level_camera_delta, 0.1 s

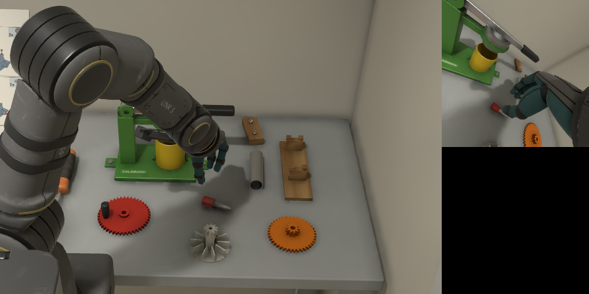R 7 828 928, 0 100 0, 46 0 89, 27, tips 13 20 104, 18 59 105, 4 59 105. Base. Camera 911, 2 64 77, 100 -4 0

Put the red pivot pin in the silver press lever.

R501511500500487500501t500500500i500500500m500500500 B500500500
